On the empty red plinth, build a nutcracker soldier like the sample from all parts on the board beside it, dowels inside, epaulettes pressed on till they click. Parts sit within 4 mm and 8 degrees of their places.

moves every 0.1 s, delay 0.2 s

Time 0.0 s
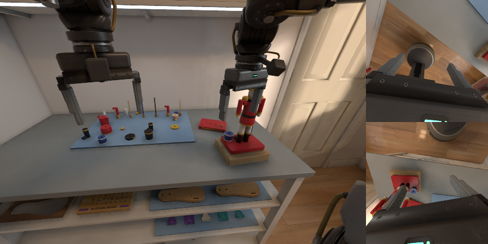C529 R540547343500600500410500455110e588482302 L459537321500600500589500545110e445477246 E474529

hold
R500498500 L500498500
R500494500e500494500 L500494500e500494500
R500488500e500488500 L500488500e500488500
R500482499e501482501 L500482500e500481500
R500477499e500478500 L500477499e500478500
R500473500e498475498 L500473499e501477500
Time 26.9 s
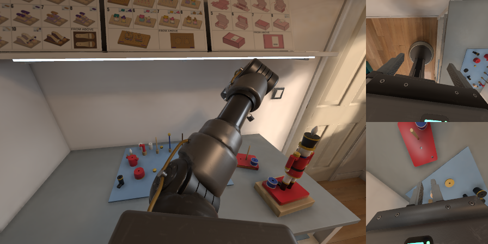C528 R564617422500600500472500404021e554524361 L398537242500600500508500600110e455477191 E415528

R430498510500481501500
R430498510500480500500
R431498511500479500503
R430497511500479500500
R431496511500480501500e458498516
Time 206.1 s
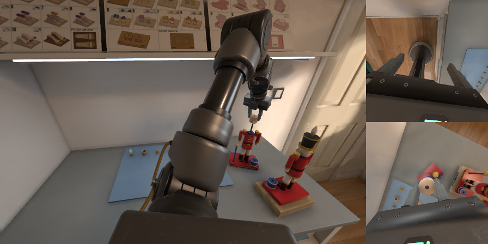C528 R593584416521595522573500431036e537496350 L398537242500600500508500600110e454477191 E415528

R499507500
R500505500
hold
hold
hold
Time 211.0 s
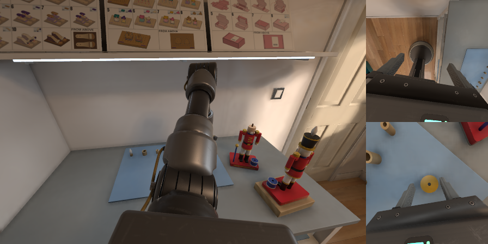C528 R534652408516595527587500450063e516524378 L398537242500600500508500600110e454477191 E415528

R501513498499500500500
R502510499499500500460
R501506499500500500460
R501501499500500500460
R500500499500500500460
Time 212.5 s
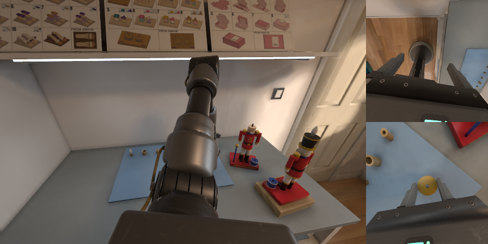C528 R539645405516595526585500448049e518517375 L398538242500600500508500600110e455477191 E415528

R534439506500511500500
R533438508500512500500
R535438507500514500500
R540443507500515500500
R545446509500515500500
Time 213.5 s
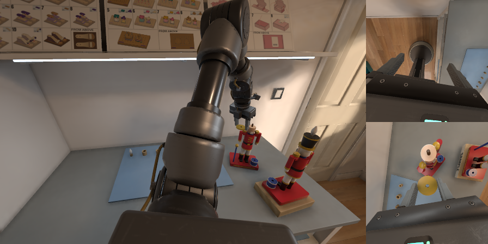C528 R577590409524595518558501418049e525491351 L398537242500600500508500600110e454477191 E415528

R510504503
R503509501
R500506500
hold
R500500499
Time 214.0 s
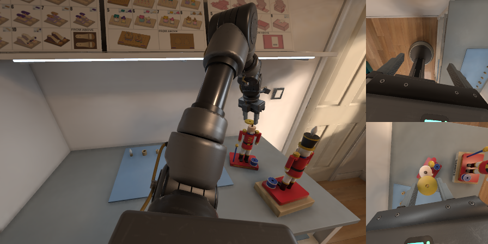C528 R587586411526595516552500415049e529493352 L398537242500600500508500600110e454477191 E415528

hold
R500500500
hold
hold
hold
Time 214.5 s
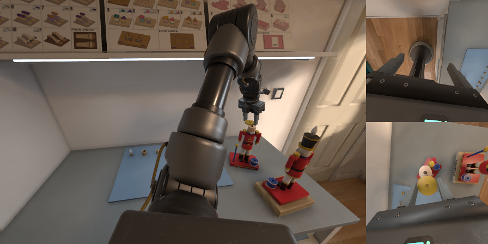C528 R587587411527595516552500415049e530494352 L398537242500600500508500600110e454477191 E415528

hold
R508500505
R516501510
R519503512
R516503509
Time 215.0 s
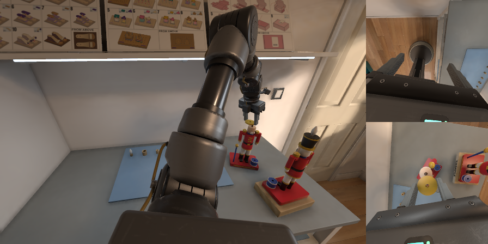C528 R589587413527595516552500415049e530494352 L398538242500600500508500600110e455477191 E415528

R509505505
R503506501
R499508499
R499508500e499503504
R500506500e499503503
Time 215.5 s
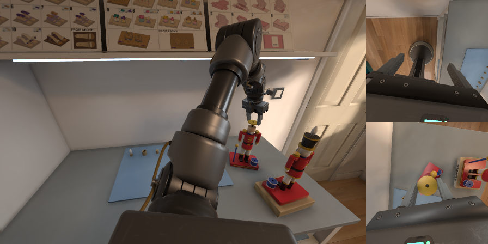C528 R594589416526595516552500415049e535499355 L398537242500600500508500600110e454477191 E415528

Re499501501
hold
hold
hold
R500506500
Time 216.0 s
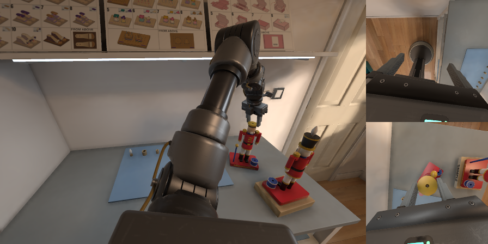C528 R594591416527595516552500415049e535500356 L398537242500600500508500600110e454477191 E415528

R501512500501500500511
R501510500
hold
R500500499
R499498499
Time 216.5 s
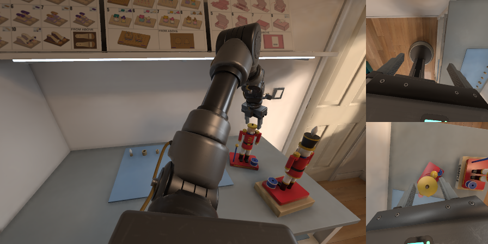C528 R594595416526595517552501415060e536501356 L398537242500600500508500600110e454477191 E415528

R500491499
R500481500
R495474502499499501500
R488472504499497501495
R475486508499496502500
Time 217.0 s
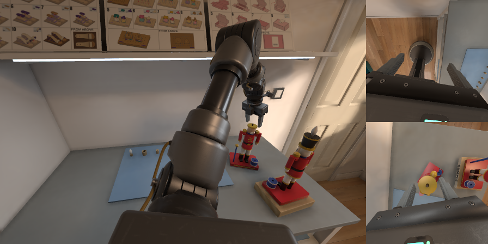C528 R594590416526595517552500415060e535500355 L398537242500600500508500600110e454477191 E415528

R463502511499494502491
R450518513498492503500
R444526512497490504496e477501512
R441531510497489505500e477504514
R442531508497488505495e480506513
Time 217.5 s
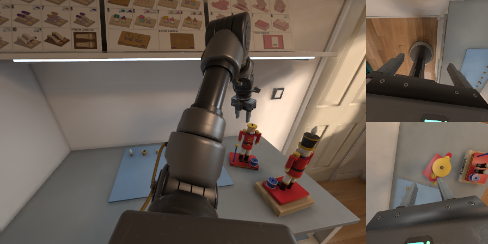C528 R576589421521596517561500420047e528496355 L398537242500600500508500600110e454477191 E415528

R441531507496487505500
R440531507496486504496
R440531507496487504500
R441531507496487504496
R444528507496488504500
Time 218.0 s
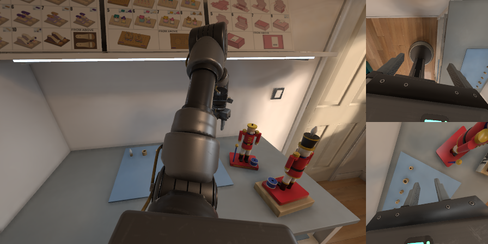C528 R546605425511598514577501436038e517500363 L398537242500600500508500600110e454477191 E415528

R449524507497489503500
R464516505498493502500
R478510502499496501500
R491503501
hold
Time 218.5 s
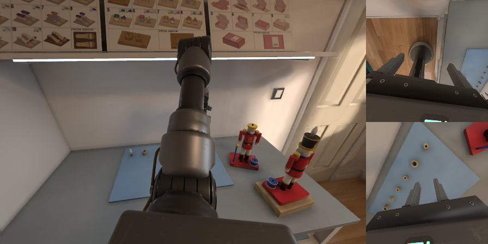C528 R524616427504599509586501449034e508506369 L398538242500600500508500600110e455477191 E415528

R500499500500500501500
hold
R500500500
B503500505
B510500519
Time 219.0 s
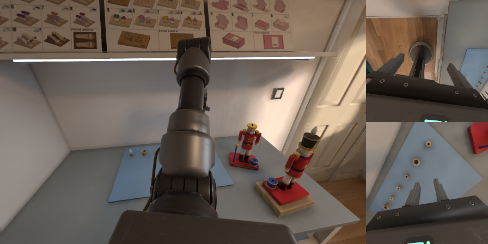C528 R521617428503600509587502450034e508507370 L398537242500600500508500600110e454477191 E415528

R498499499 B518501537
R494499499 L494502498 B524501548
B525501548
B521501539
B512500522
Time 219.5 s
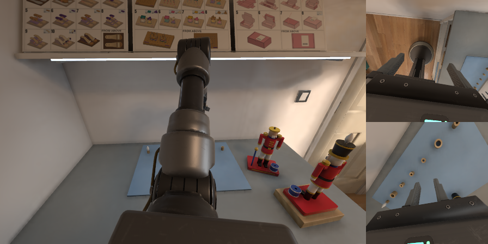C528 R520618428503600509587502450034e507507369 L398537242500600500508500600110e454477190 E415528

R507500500
hold
hold
R499500499
L495502499
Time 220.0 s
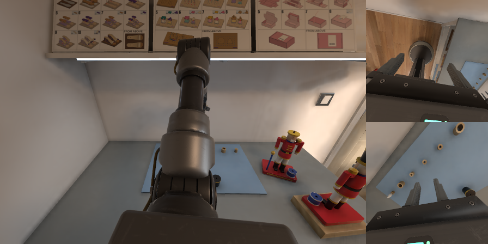C528 R521618428503600509587502450034e506507370 L398537242500600500508500600110e453477190 E415528

hold
R501499500
hold
hold
hold
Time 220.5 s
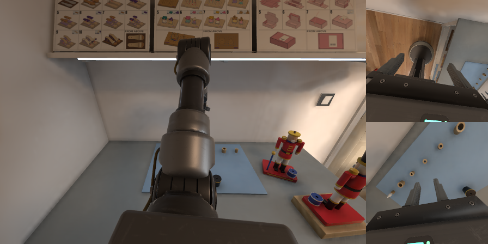C528 R521617428503600509587502450034e508507370 L398538242500600500508500600110e455477191 E415528

R497500500
R489505500499499499500
R478511502499498499500
R466516504498497499500
R456518505498496500497
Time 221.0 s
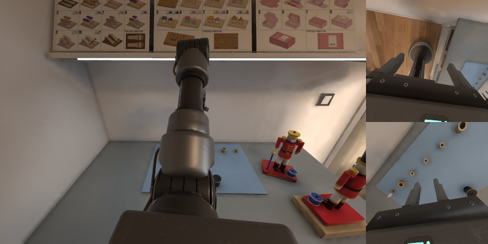C528 R518619428504600508587501451034e507507370 L398537242500600500508500600110e454477191 E415528

R446519506498494501500
R440519507498492501500
R437518511497491501500
R436517515497491502500
R439515517497492502500
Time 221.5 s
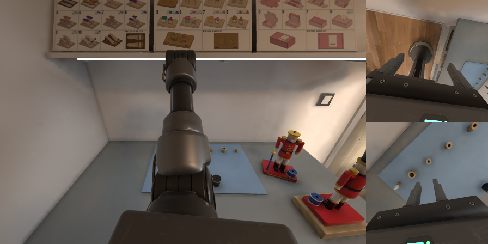C528 R497627431503600505591499459031e497515375 L398538242500600500508500600110e454477191 E415528

R443513516498493502500
R451512513499494501500
R460513509499496501500
R475514504
R488514502500499501500
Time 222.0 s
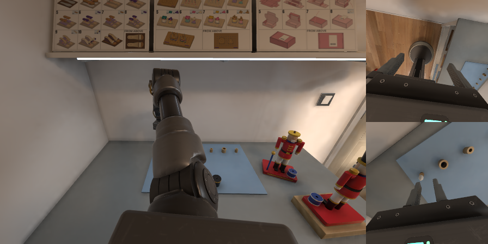C528 R465635439501600501596499472031e482530380 L398538242500600500508500600110e455477191 E415528

R496511500
R499507500
hold
hold
hold
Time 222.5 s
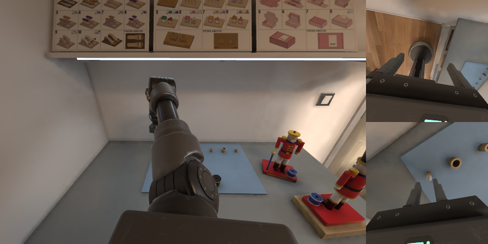C528 R460641440500600500596500473031e478537382 L398537242500600500508500600110e454477191 E415528

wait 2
R503502498
R506505497
R505511498
R502517499
R501520500
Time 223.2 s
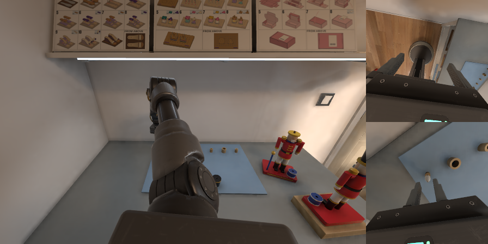C528 R462642439500600500596500473031e479537382 L398538242500600500508500600110e454477191 E415528

R500518500
R500515500
R500512499500500500469
R501507499
R500502500
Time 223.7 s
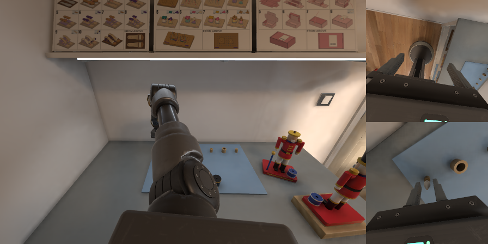C528 R462651439500600500596500473031e479544383 L398538242500600500508500600110e455477191 E415528

hold
R500498500
R500491500e498492498
R500481500e498484496
R500471499
R502467496
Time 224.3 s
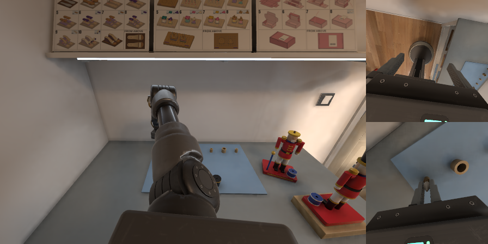C528 R462651439500600500596500473014e478544383 L398537242500600500508500600110e454477191 E415528

R511471483500502500500
R523478469500503500500
R533487457500505500500
R539493451500506500500e520462487
R545497448499507500500
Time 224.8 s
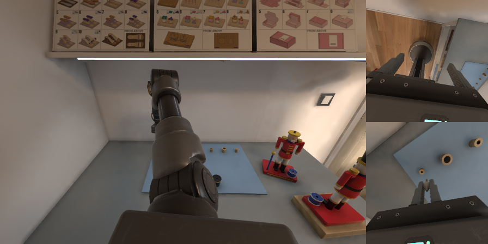C528 R466638433500600501596501471014e482528379 L398537242500600500508500600110e455477191 E415528

R548497449499508500500
R551497450499510500500
R553497452500510500500e522478487
R556496453500510499500
R557495455499510499500
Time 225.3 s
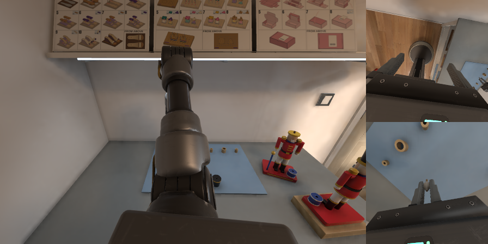C528 R489635408499600501591501459014e495511373 L398538242500600500508500600110e454477191 E415528

R557495458499510500500
R558496461499510500500
R558497464499508499500
R556498467499507499500e525499496
R549501472500505499500e523503499
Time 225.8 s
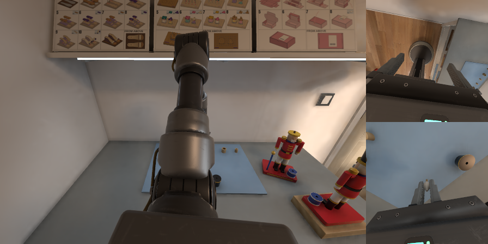C528 R517633386499600501582501443014e508503367 L398537242500600500508500600110e454477191 E415528

R541505477500504500500
R526511486
R512514494
R503512499
R500507500500501499500
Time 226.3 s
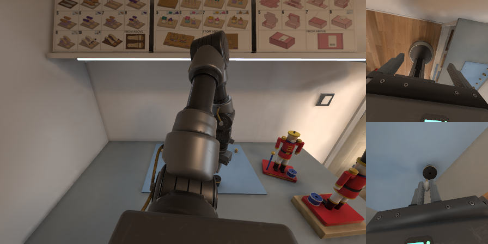C528 R539635374499600501577501436014e520506367 L398538242500600500508500600110e454477191 E415528

hold
hold
hold
hold
hold
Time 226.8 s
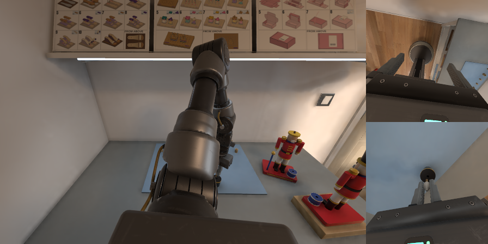C528 R540639373500600500577500436014e521509369 L398538242500600500508500600110e454477191 E415528

hold
hold
hold
R503501500
R505503501
R504505501
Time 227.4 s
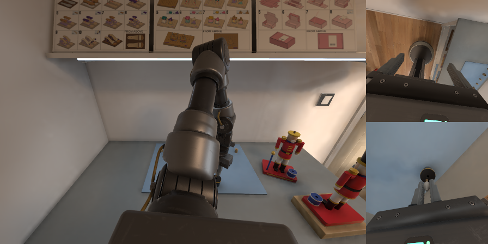C528 R540639373500600500577500436014e521509369 L398538242500600500508500600110e454477191 E415528

R501507500
R499508500
R499508500
R500505500
hold
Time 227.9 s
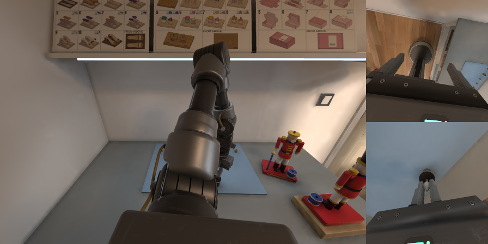C528 R541641373500600500577500436014e522512370 L398538242500600500508500600110e454477191 E415528

hold
hold
R500506499
R500511499500500500511
R500510500
hold
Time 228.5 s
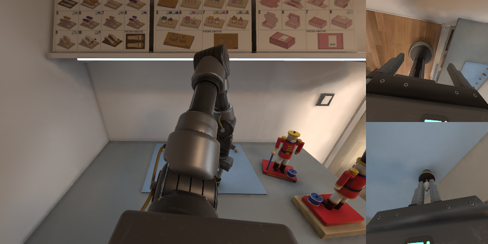C528 R541643373500600500577500436014e522514371 L398538242500600500508500600110e454477191 E415528

hold
R500497499
R500489499
R500480499500500500506
R500471500500503499500
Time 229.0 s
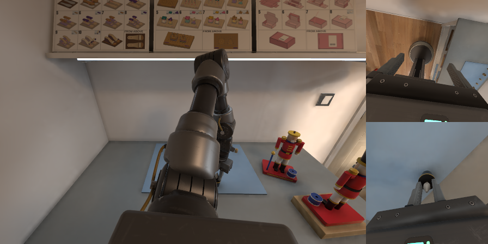C528 R541646373500600500577500436025e523516372 L398538242500600500508500600110e454477191 E415528

R500467500501509498514
R500469501504519496500
R500474501506528494511
R498489502506533493500
R497504503505534492505
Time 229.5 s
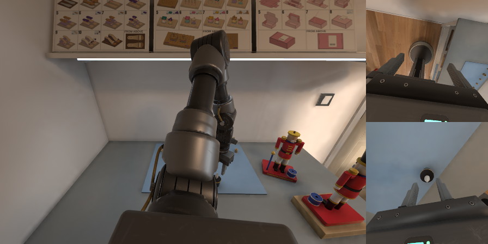C528 R541632374503600502568500427045e519503365 L398538242500600500508500600110e454477191 E415528

R497515503503534491500
R500518503502533490500
R503519500501532490500
R505519498500529491500
R505519497500522494500
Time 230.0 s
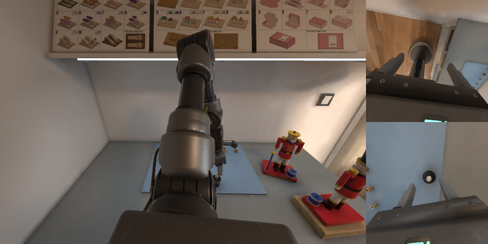C528 R541634374520598503517500401061e508505369 L398538242500600500508500600110e454477191 E415528

R503518499500514496500
R501513499
R500508500500502499500
R500503499
hold
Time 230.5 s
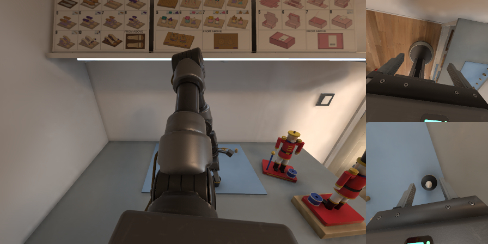C528 R542643374530595495483500401061e504516375 L398538242500600500508500600110e454477191 E415528

hold
hold
hold
R500511499
R501521498
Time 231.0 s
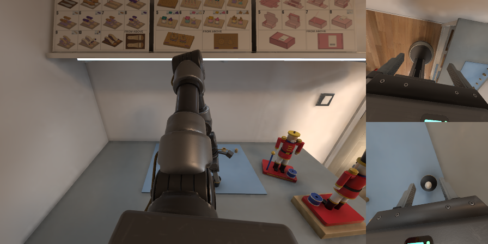C528 R542644374530595495483500401061e504516376 L398538242500600500508500600110e454477191 E415528

R501525497
R501520499500500500460
R500512499500500500460
R500504499500500500460
R500499499500500500460
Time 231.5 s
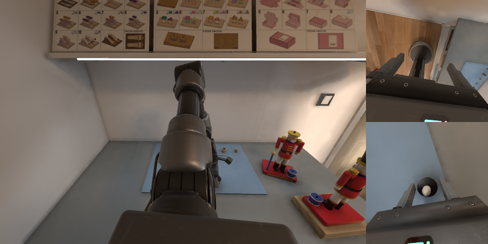C528 R543653373530595494483500401061e505525380 L398538242500600500508500600110e454477190 E415528

R500499499500500500490
R500499500500500500490
R500498500500500500490
R500486500
R501471501
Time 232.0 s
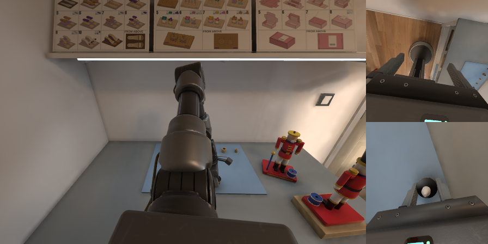C528 R543653373530595494483500401044e506526380 L398538242500600500508500600110e454477191 E415528

R508457507500497500500
R517450515500494500500
R527448525500491500500
R534449532500489500500e500470479
R536451535500487500500
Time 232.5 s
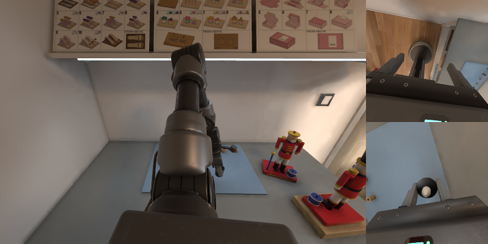C528 R547635377531595496489500401044e504512374 L398538242500600500508500600110e455477191 E415528

R533456532500486499500
R523467523500488499500
R513480513500492500500
R506491506
hold
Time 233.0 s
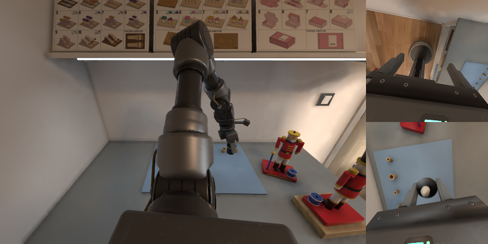C528 R562614392531595502510499400044e506500365 L398537242500600500508500600110e454477191 E415528

R500500500
hold
hold
B497500495
B490500481
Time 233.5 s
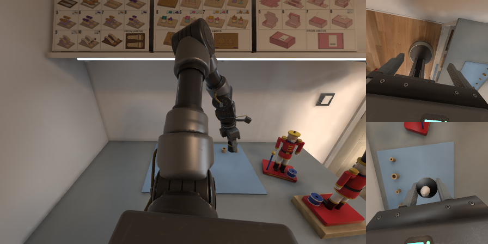C528 R562613393531595503512499401044e506499364 L398538242500600500508500600110e454477191 E415528

R502500500 B481501462
R506501500 L505498501 B475501447
L507497502 B474501445
B479501456
B488501474
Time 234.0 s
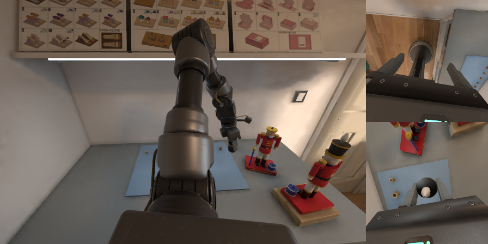C528 R563613393531595503511499401044e503499364 L398538242500600500508500600110e454477190 E415528

R493497498
R492497499 L491503496
L495502498
hold
R503501500500500500500
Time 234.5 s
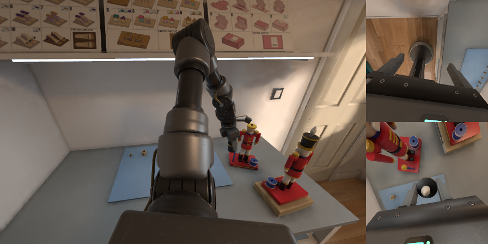C528 R563613393531595503512500401044e507499364 L398538242500600500508500600110e455477191 E415528

hold
R499499499
hold
hold
hold
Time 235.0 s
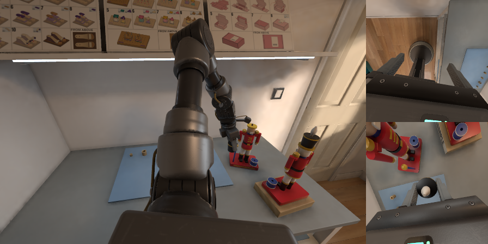C528 R562613393531595503512499401044e506499364 L398537242500600500508500600110e454477191 E415528

R506489503500498500500
R512478506500495500500
R519468510500490500500
R524463513500487500500
R529458519500483500500
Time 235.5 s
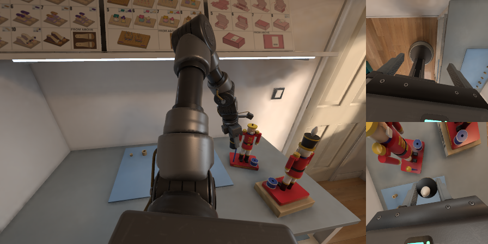C528 R565607394531595504516499401044e506497362 L398537242500600500508500600110e454477191 E415528

R532455523500481500500
R532458525500482500500
R529462524501485500500
R526471522501489500500
R522480518501493500500
